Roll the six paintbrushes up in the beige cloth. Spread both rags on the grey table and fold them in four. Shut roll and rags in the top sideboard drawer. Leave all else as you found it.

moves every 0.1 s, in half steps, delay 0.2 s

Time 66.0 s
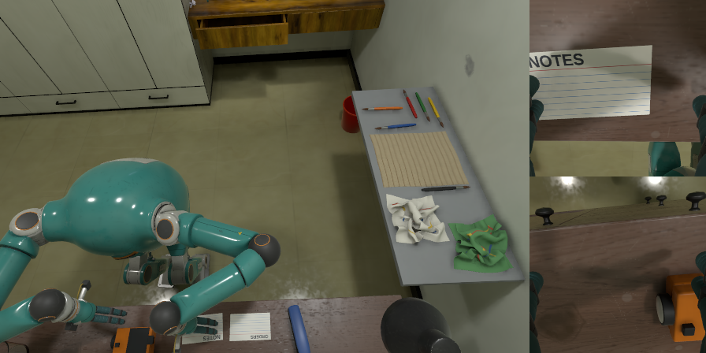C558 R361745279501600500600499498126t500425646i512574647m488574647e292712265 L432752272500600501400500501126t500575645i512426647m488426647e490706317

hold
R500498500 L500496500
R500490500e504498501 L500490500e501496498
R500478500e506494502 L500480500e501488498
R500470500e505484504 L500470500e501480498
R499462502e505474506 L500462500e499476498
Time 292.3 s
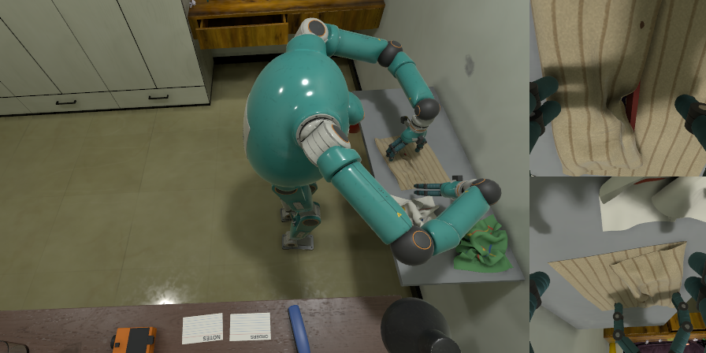C558 R641734379499585553400500498119t500431645i512568647m488567647e579675308 L627744426502600500597498524100t500559645i512442647m488442646e611685499

L484500498
L484502498
L488504498i500499500
L490508498
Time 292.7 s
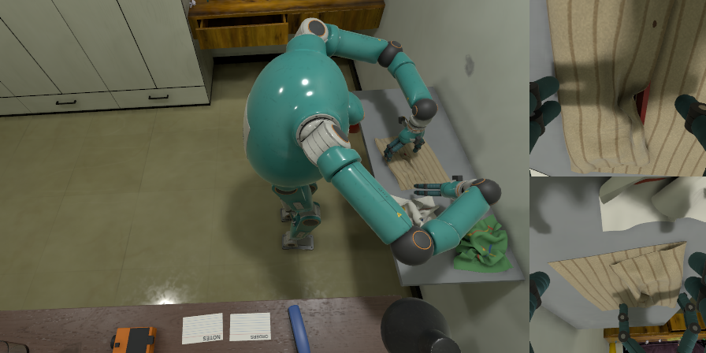C558 R641734379499585553400500498119t500431645i512568647m488567647e579675308 L624744425502600500597498524100t500559645i512443647m488442646e611685499

L494510498
L496512498
L498512500
L498512500
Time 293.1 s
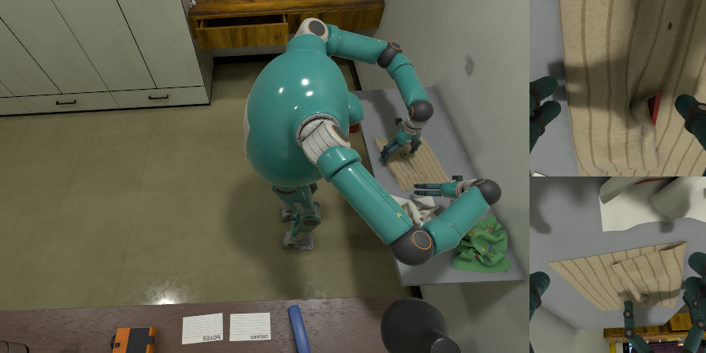C558 R641734379499585553400500498119t500431645i512568647m488567647e579675308 L622745424502600500597498523101t500559645i512442646m488442646e611687499

hold
hold
hold
L500502500
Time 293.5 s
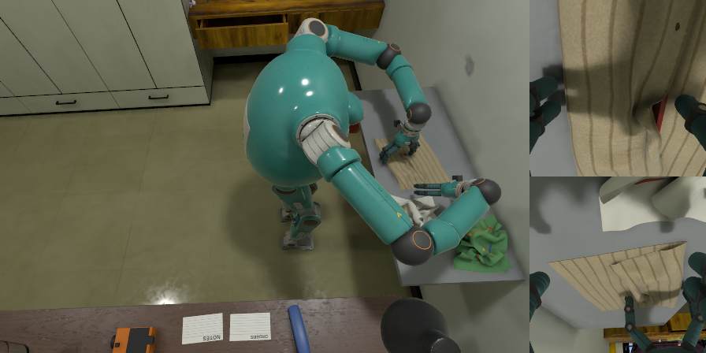C558 R641734379499585553400500498119t500431645i512568647m488567647e579675308 L621747424502600500597498523101t500559645i512442646m488442646e611688499

L500504500
L500506500502500500500
L500506500
L500504500
hold
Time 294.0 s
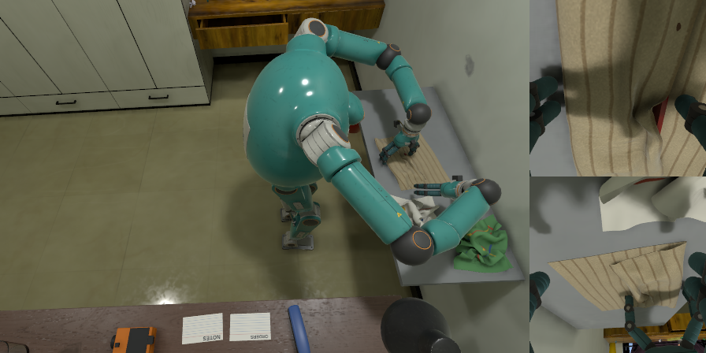C558 R641734379499585553400500498119t500431645i512568647m488567647e579675308 L621748424502600501597498523101t500559645i512442646m488442646e611688498

L500502500
hold
Lt500499500i500501500m500501500
Lt500491500i500510500m500510500
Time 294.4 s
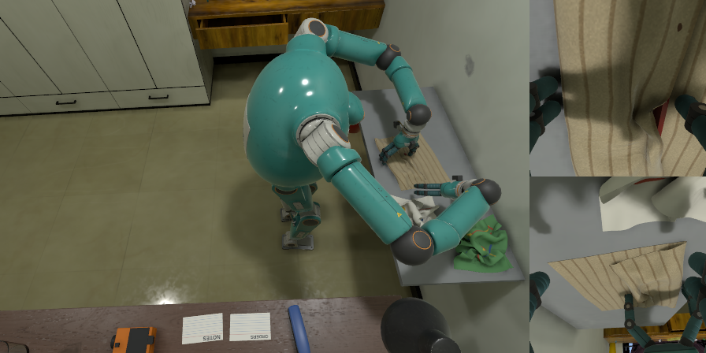C558 R641734379499585553400500498119t500431645i512568647m488567647e579675308 L621749424502600501597497523101t500559645i512442646m488442646e611688498

L502500500t500488500i500512500m500513500
Li500512500m500512500
L502498500t500494500i500512500m500512500
L502500500t500508500i500513500m500512500
Li500512500m500512500
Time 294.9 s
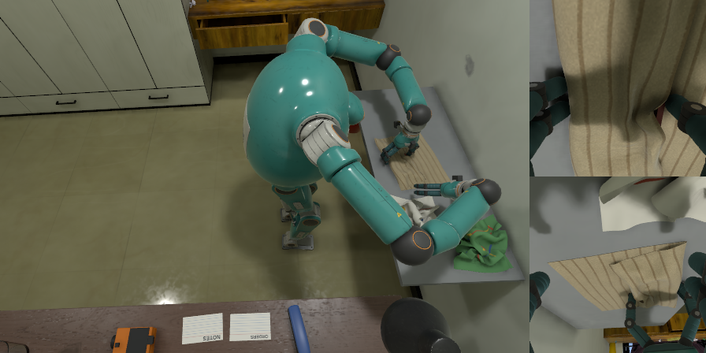C558 R641734379499585553400500498119t500431645i512568647m488567647e579675308 L622749424502600501597497523081t500550645i512451646m488452646e611688498

L502502500t500505500i500512500m500512500
Li500512500m500512500
L502500502i500512500m500512500
L502502502500500502500t500488501i500501500m500501500
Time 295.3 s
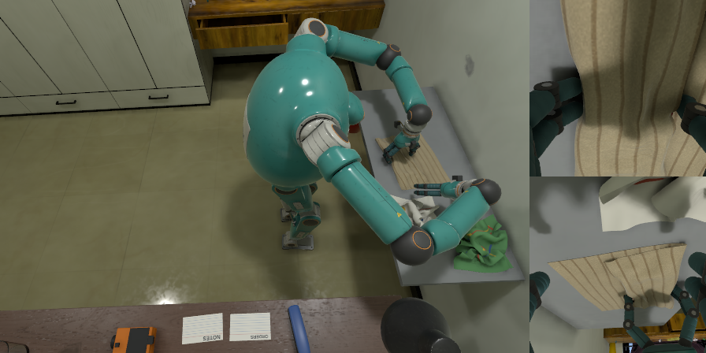C558 R641734379499585553400500498119t500431645i512568647m488567647e579675308 L622749424503600501597497523079t500559645i512464647m488463647e611688498

L504502502t500482501i500502499m500502499
Lt500484500i500502499m500502499
hold
L502500500t500493500
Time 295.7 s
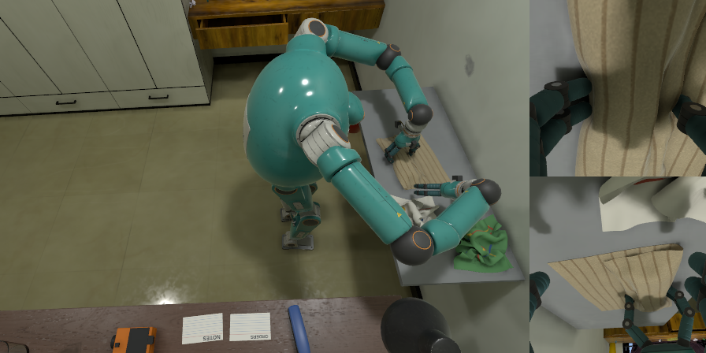C558 R641734379499585553400500498119t500431645i512568647m488567647e579675308 L622749424502600501597498523066t500552646i512469647m488469647e611688498

L504500500t500495500i500505500m500505500
L504500500t500495500i500505500m500505500
Li500505500m500505500
L502502500t500495499i500505499m500505499
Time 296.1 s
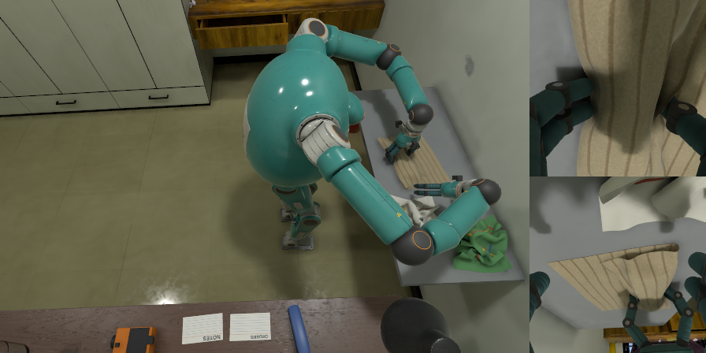C558 R641734379499585553400500498119t500431645i512568647m488567647e579675308 L623749425502600501597498523053t500542646i512472646m488472646e611688498

L504502502i500505499m500505499
Lt500494499i500505499m500505499
Li500505499
L502500500t500496500i500504500m500504500
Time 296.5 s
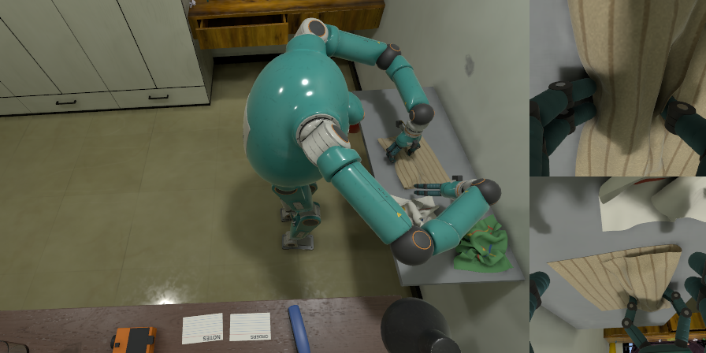C558 R641734379499585553400500498119t500431645i512568647m488567647e579675308 L623749425502600501597498523049t500541645i512474646m488474646e611688498

L502500500t500496500i500504500m500505500
L502500500i500504500
L502500500t500496500i500504500m500504500
L504500500t500496500i500504500m500504500
